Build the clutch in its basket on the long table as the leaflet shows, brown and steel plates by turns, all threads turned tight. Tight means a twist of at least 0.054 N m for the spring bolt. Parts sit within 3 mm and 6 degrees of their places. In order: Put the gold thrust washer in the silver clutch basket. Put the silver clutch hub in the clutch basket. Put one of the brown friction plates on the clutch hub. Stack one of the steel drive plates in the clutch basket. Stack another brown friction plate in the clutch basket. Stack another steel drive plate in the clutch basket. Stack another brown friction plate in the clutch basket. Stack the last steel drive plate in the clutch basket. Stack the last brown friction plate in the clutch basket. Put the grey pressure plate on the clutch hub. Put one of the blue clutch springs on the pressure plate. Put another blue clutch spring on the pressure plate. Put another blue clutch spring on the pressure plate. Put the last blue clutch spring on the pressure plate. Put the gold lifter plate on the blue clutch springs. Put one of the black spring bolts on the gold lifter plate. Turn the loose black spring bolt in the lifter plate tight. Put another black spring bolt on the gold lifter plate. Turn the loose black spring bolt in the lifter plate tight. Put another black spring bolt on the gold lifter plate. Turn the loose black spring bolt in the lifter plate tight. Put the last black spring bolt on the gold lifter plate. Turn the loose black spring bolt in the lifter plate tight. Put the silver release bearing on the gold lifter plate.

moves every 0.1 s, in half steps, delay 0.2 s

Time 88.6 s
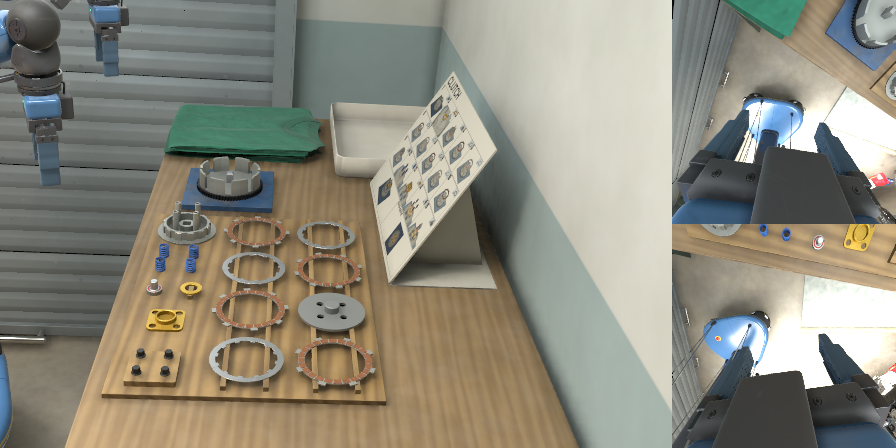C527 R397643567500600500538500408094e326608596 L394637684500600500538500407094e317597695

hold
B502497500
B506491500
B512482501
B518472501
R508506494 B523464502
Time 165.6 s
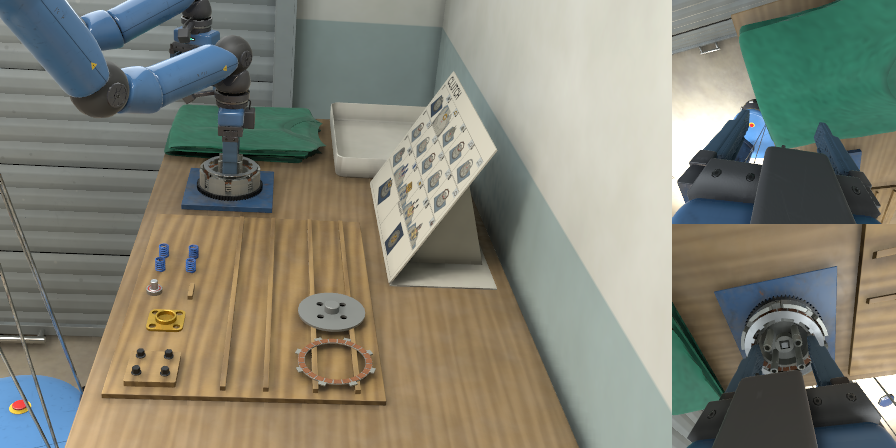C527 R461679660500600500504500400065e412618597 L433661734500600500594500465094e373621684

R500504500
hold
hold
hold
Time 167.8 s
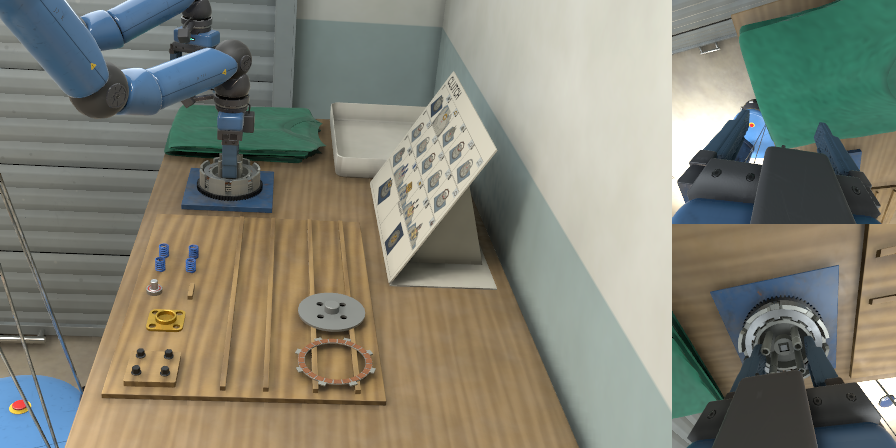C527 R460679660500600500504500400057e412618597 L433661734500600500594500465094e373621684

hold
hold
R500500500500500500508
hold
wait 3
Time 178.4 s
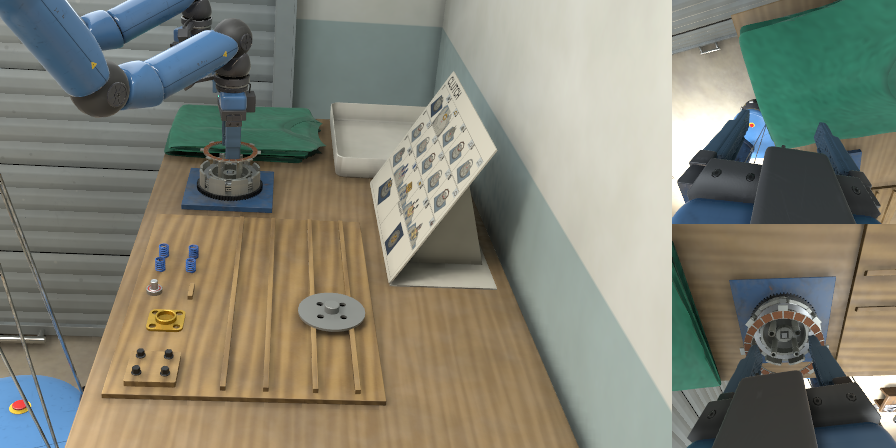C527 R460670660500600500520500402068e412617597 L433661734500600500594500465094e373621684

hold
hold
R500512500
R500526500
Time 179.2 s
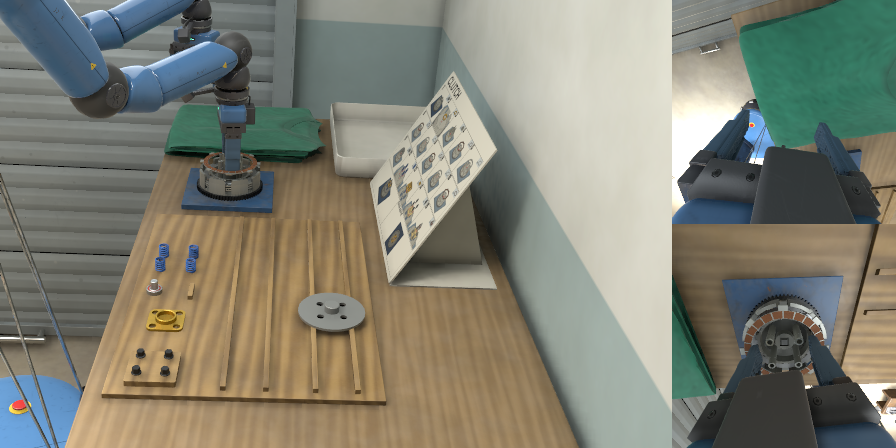C527 R461678660500600500520500402068e412618597 L433661734500600500594500465094e373621684

R498510500
R500506500
R500502500
hold
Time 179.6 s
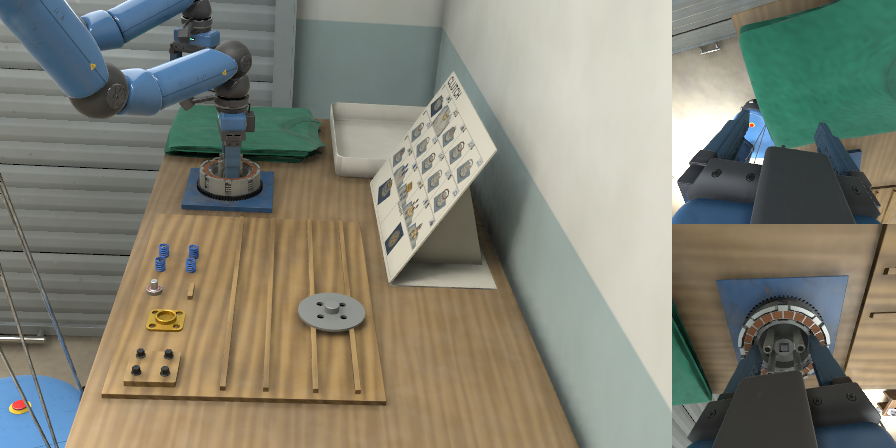C527 R461680660500600500520500402068e412618597 L433661734500600500594500465094e373621684

hold
R500498500500500500490
hold
hold
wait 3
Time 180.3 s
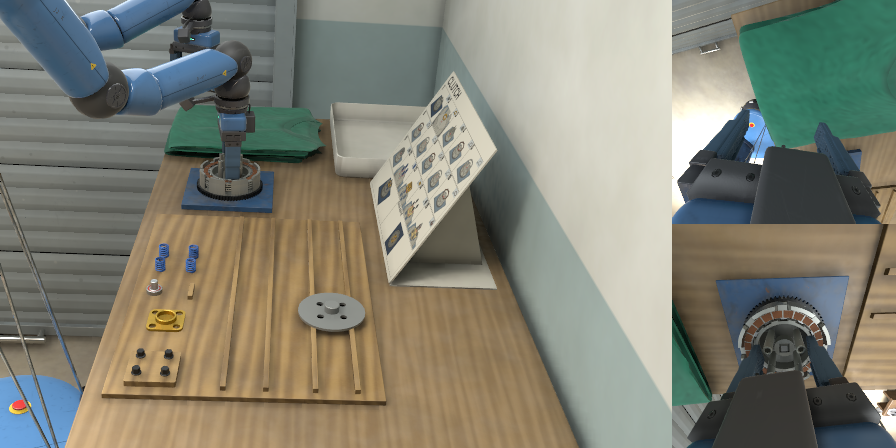C527 R461680660500600500520500402058e412618597 L433661734500600500594500465094e373621684

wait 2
R498466500
R502438494
R516446465500502500500
R530468431
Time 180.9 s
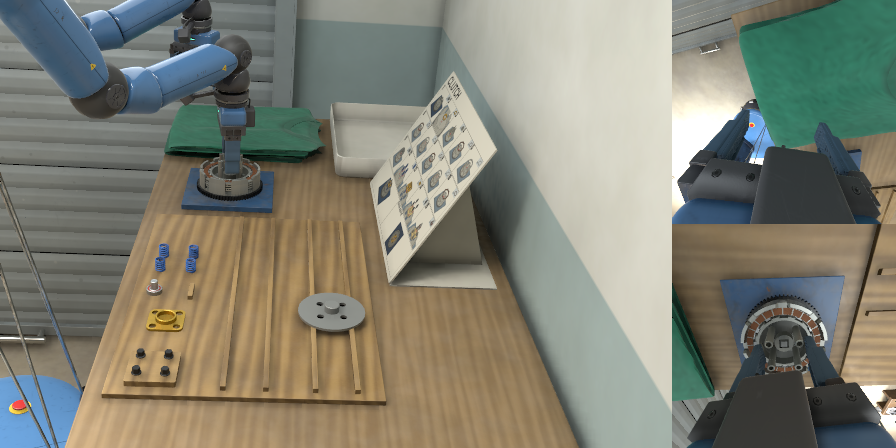C527 R461673660500600500520500402058e412618596 L433661734500600500594500465094e373621684

R541486412500502500500
R545496404500504500500
R545502402498504500500
R545506402498504500500
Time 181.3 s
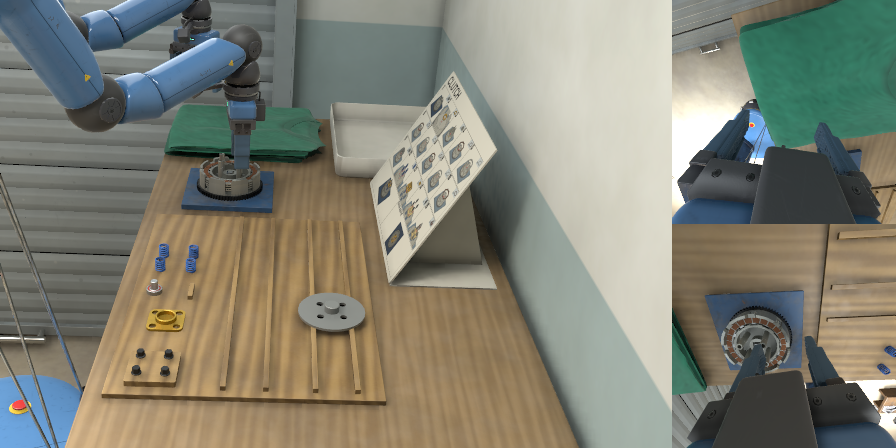C527 R470668639500600501517501401058e412622587 L433661734500600500594500465094e373621684

R545506404500504500500
R543506404500504500500
R543504404498504500500
R545504402498504500500
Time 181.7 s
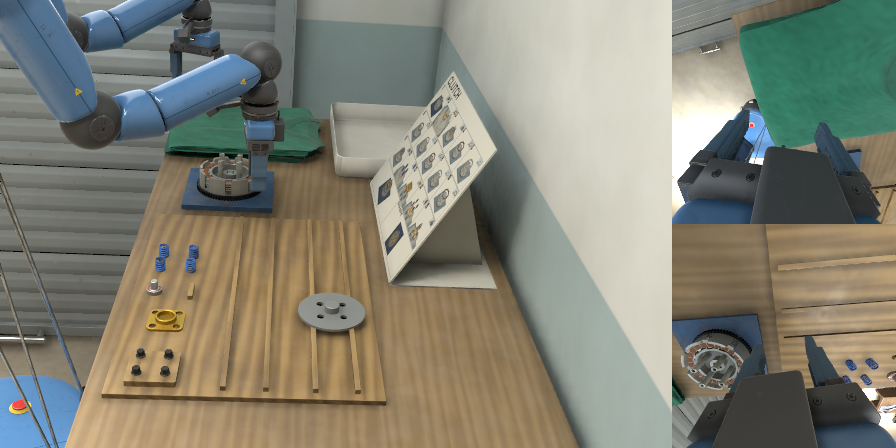C527 R480670617500600501514501401058e413625577 L433661734500600500594500465094e373621684

R545504402
R545506404500504498500
R545506404
R545506404498504500500
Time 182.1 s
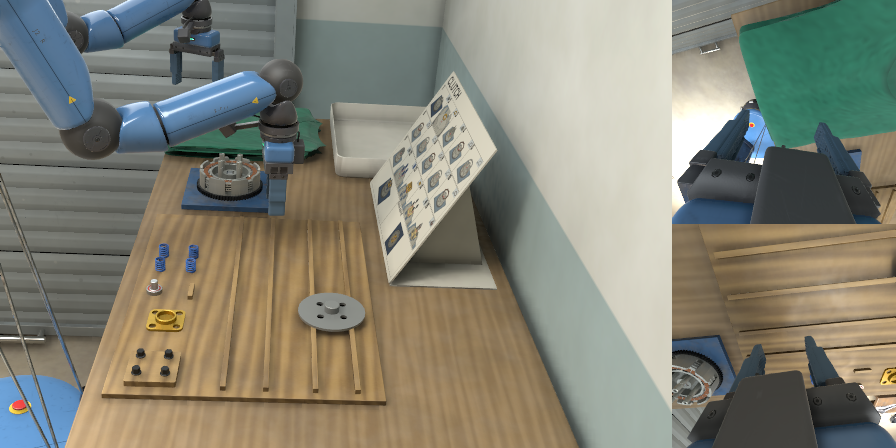C527 R490671596500600501511501401058e415625570 L433661734500600500594500465094e373621684

R545504404498504500500
R545504404498504500500
R543506404500504500500
R545504404500504500500
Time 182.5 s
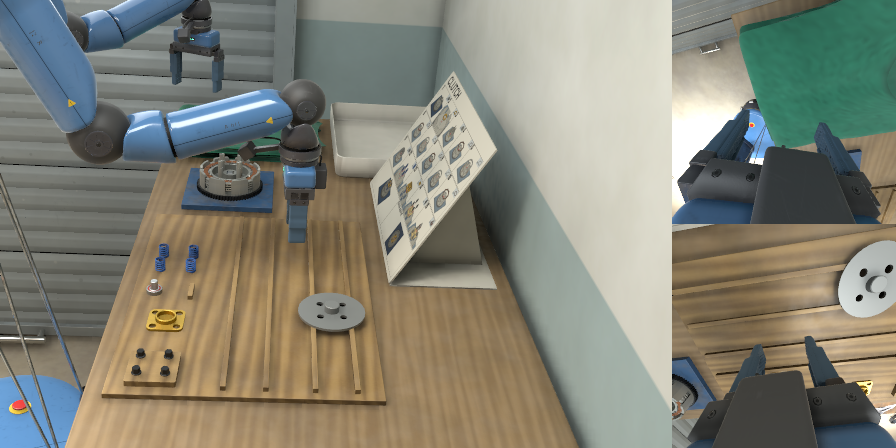C527 R500672574500600500508500400058e421624563 L433661734500600500594500465094e373621684

R545504404498504500500
R543508406498504498500
R538516416
R532522430500502500500
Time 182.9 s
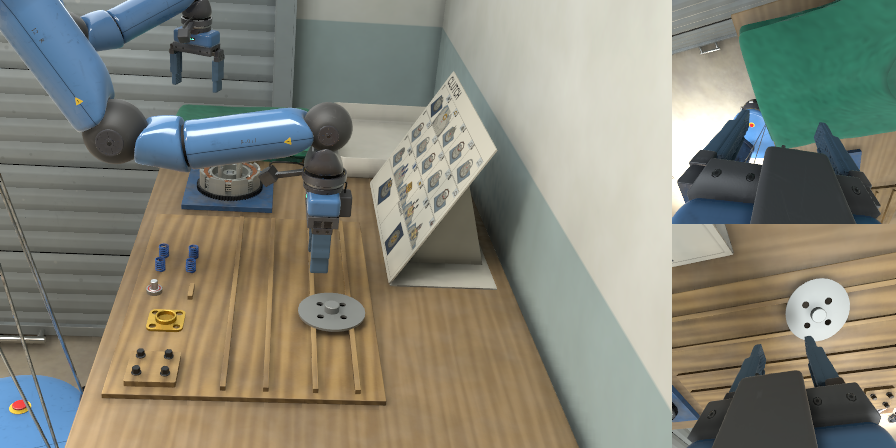C527 R509674555500600500506500400058e429619556 L433661734500600500594500465094e373621684

R518526461500502500500
R505524488
R500514500
hold
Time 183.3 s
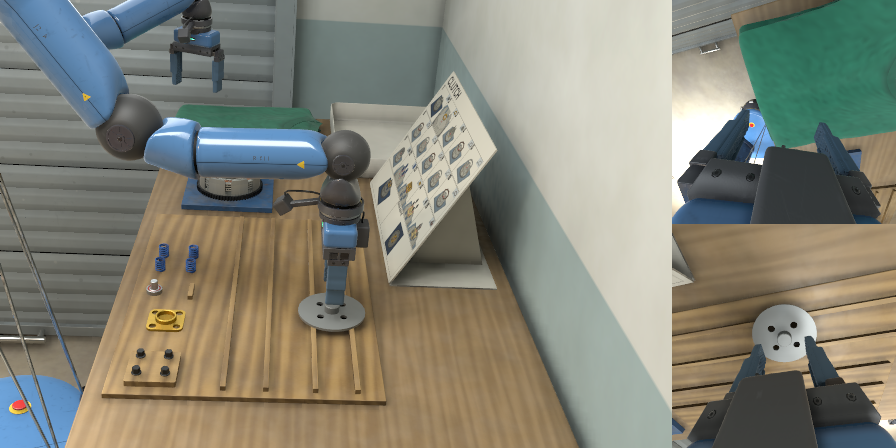C527 R513680545500600501505501400058e434616552 L433661733500600500594500465094e373621684

hold
hold
R498514500500500500480
R500526500
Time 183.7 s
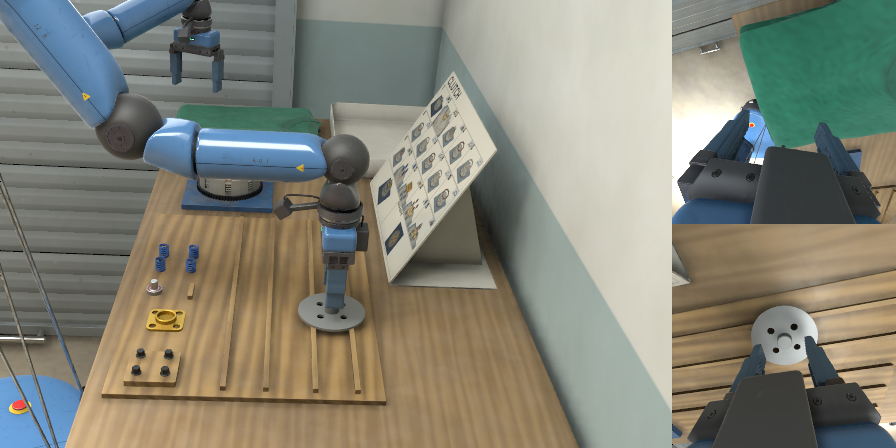C527 R513680546500600500504500400058e434616552 L433661734500600500594500465094e373621684

R500524500
R500514500
hold
R498502500
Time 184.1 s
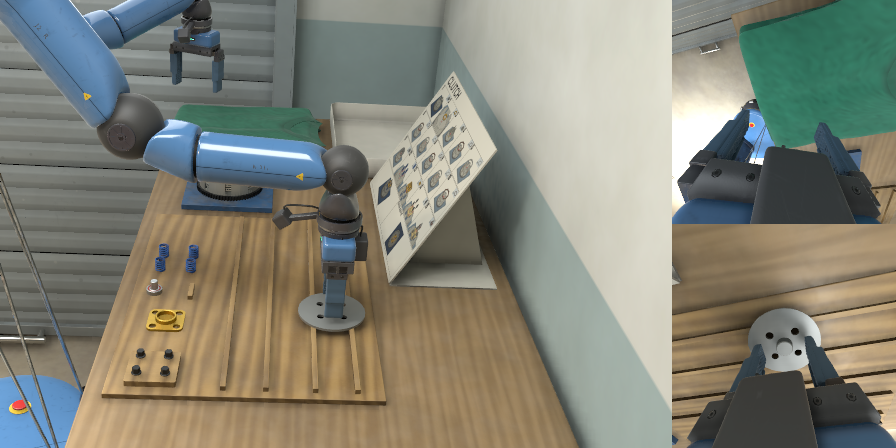C527 R513685546500600500504500400040e434616552 L433661734500600500594500465094e373621684

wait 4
R500498500500500500462
hold
hold
hold
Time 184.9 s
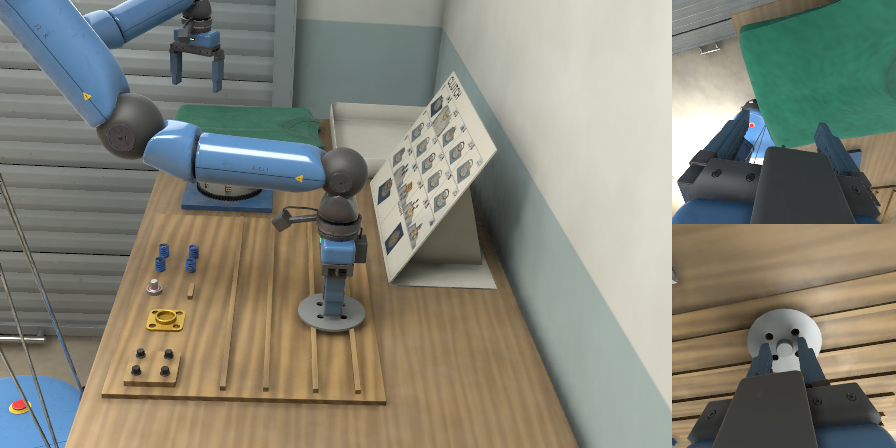C527 R513685546500600500504500400038e434616552 L433661734500600500594500465094e373621684

hold
hold
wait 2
R500486500
R498472506
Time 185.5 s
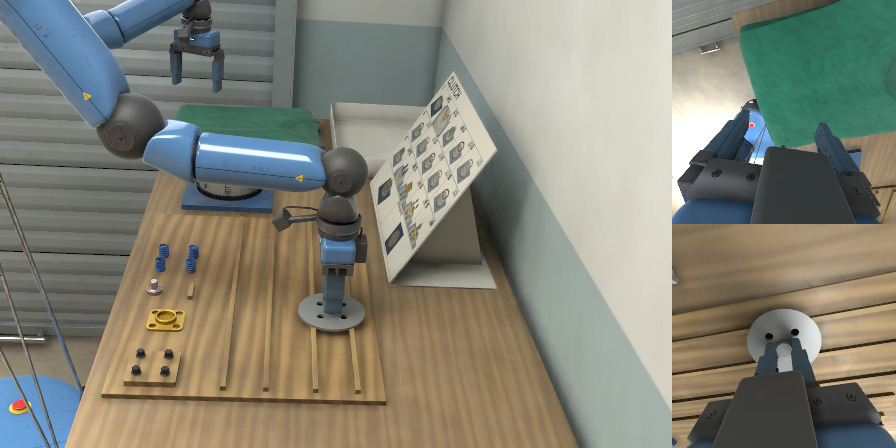C527 R513685546500600500504500400023e434616552 L433661734500600500594500465094e373621684

R484464533
R469464564
R459470586
R455478596
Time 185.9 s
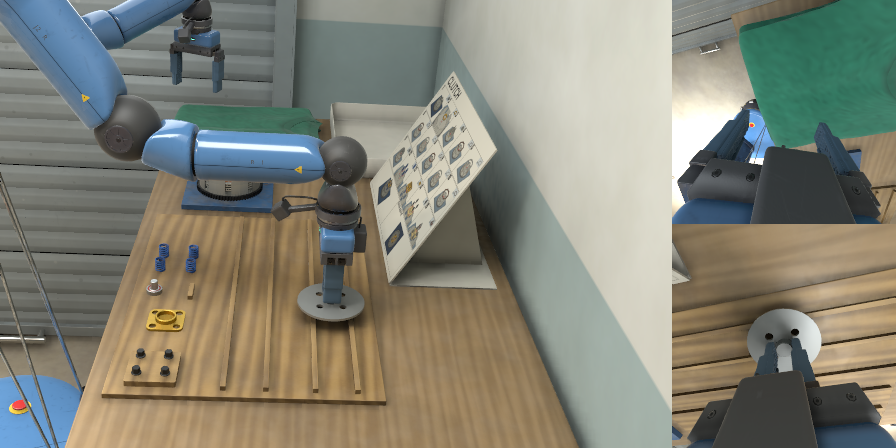C527 R510678553500600500504500400023e430619555 L433661733500600500594500465094e373621684

R455484598
R455486596
R455486596
R455486596
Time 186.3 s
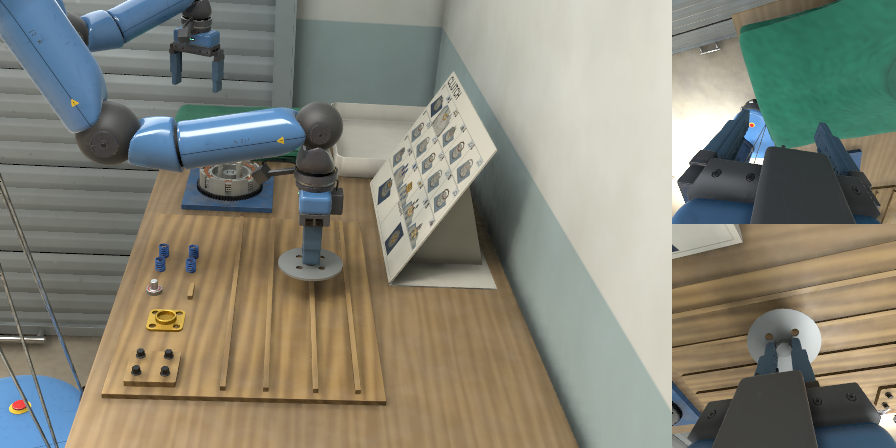C527 R500674574500600500504500400023e421624563 L433661734500600500594500465094e373621684

R455486598
R455486598
R455484596
R455484596
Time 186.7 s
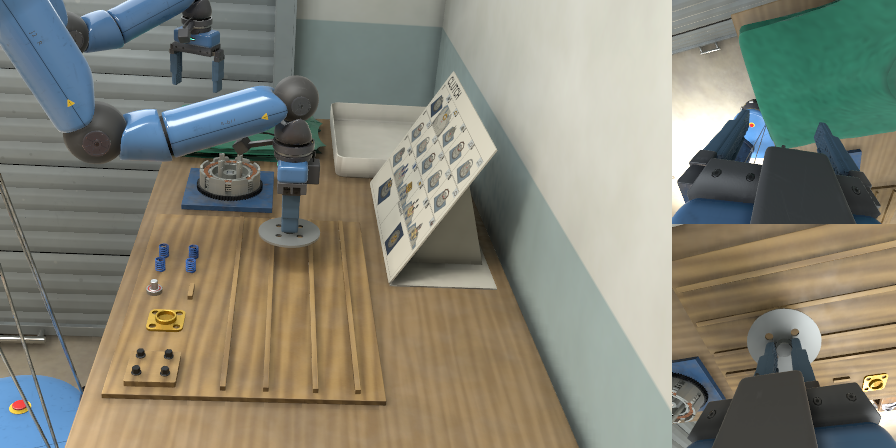C527 R491672593500600500504500400023e416625569 L433661734500600500594500465094e373621684

R455484596
R455484596
R455486596
R455486598
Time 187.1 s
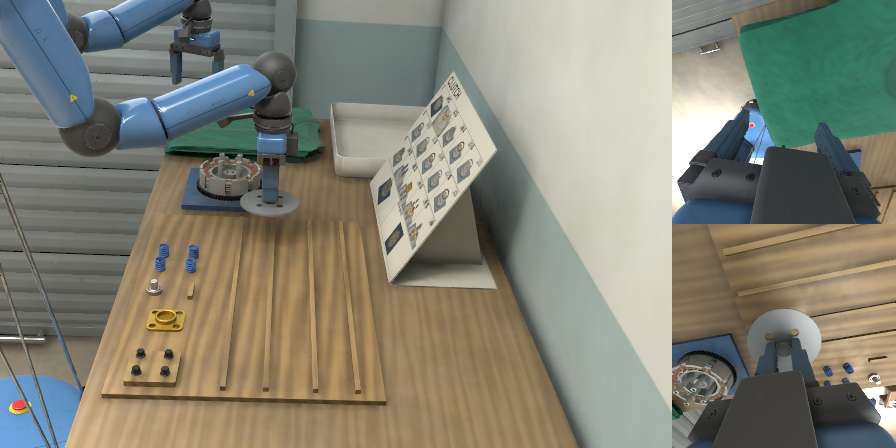C527 R480668618500600500504500400023e413625577 L433661734500600500594500465094e373621684

R455484596
R455484596
R455486596
R457488594
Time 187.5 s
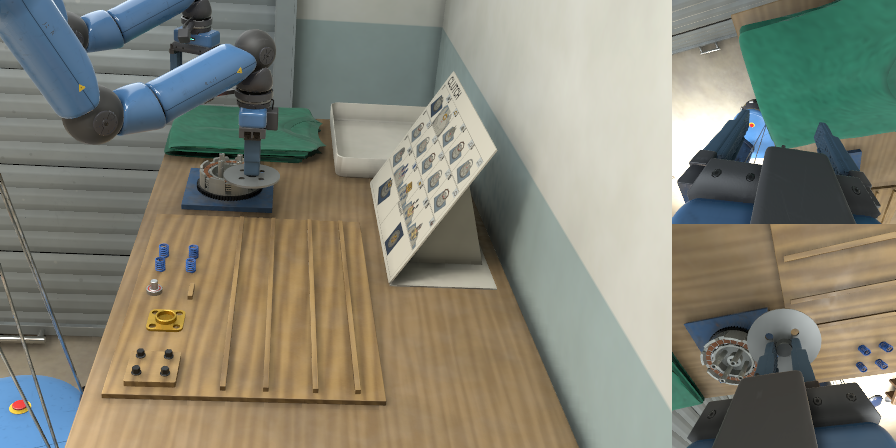C527 R470665639500600500504500400023e413622586 L433661734500600500594500465094e373621684

R459498586
R466508572
R482516541
R495516512
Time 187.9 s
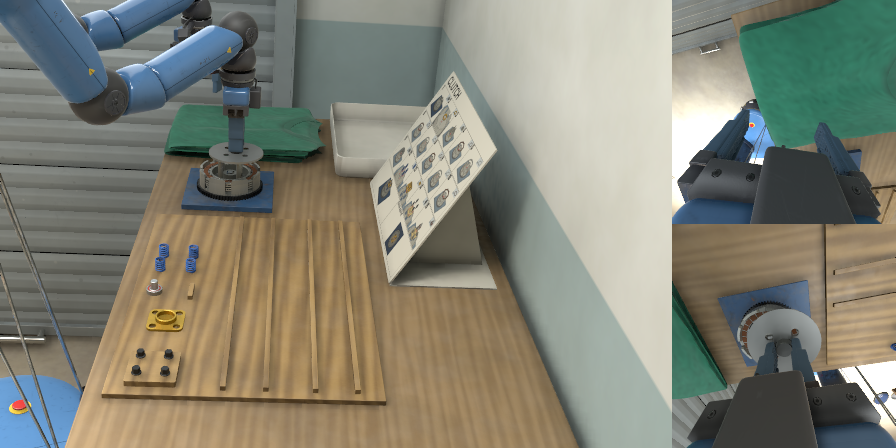C527 R461665659500600500504500400023e412618596 L433661734500600500594500465094e373621684

R500510498
hold
R500500498
hold
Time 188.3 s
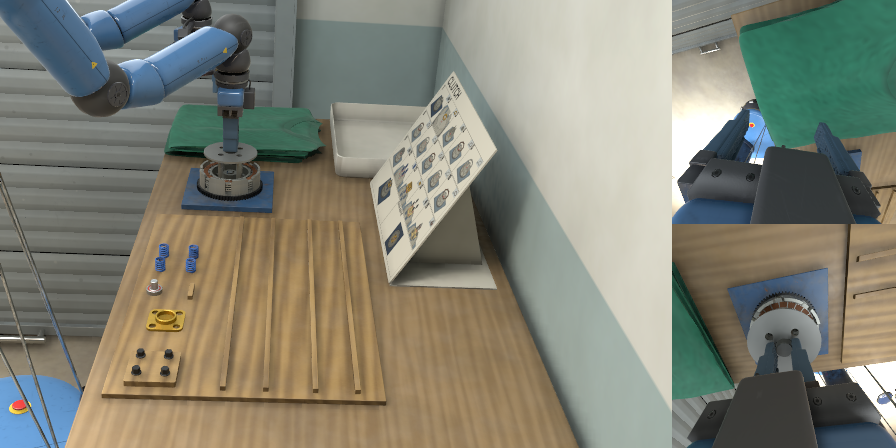C527 R460667660500600500504500400023e412618597 L433661734500600500594500465094e373621684

hold
R498504500
R498510498
R500512498
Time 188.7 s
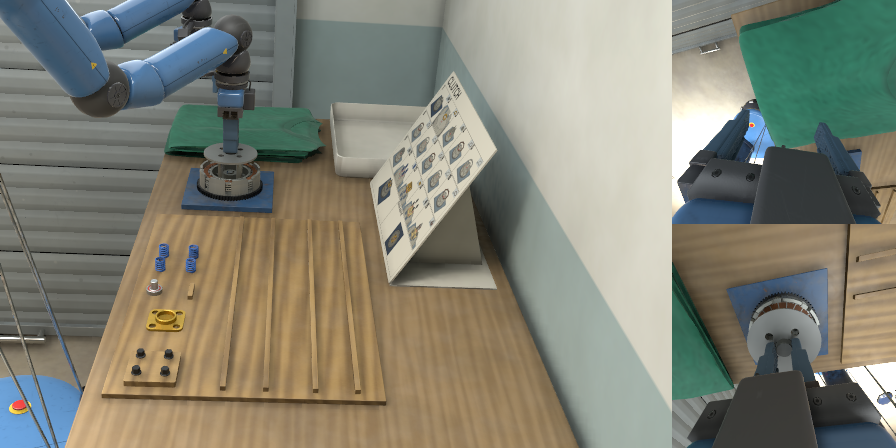C527 R460667660500600500504500400023e412618597 L433661734500600500594500465094e373621684

R500512498
R500512500
R500512500
R500506500
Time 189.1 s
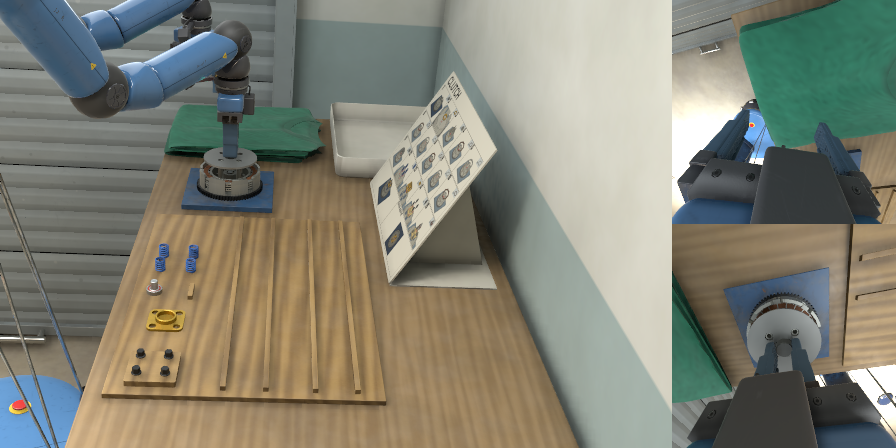C527 R460671660500600500504500400023e412618597 L433661734500600500594500465094e373621684

hold
hold
R500498500500500500510
R500498500500500500507
hold
